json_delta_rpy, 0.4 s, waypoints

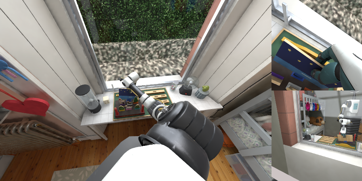R 485 -454 863, -15 29 -95, 72 -62 -31, 1, tips 15 39 124, 24 54 126, 7 55 125, -10 42 56, -22 42 51. Base. Head -47 49. Camera 56 -81 1547, 44 -47 -76, -73 -68 0

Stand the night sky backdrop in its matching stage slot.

{"arm": {"position": {"x": -6.8, "y": 9.9, "z": 0.1}, "rotation": {"roll": -5.0, "pitch": -3.0, "yaw": 0.3}, "grip": 0.00, "thumb": {"thumb_x": 2.4, "thumb_y": 18.6, "thumb_z": -7.7}, "index": {"index_x": -1.7, "index_y": -9.8, "index_z": -3.5}, "middle": {"middle_x": -0.9, "middle_y": -7.2, "middle_z": -3.3}, "ring": {"ring_x": -0.2, "ring_y": 0.2, "ring_z": -0.1}, "little": {"little_x": 0.8, "little_y": -0.8, "little_z": 0.4}}, "base": {"forward": 0.1, "left": -0.2, "turn_left": 0.0}, "head": {"pan": 0.1, "tilt": 0.0}}
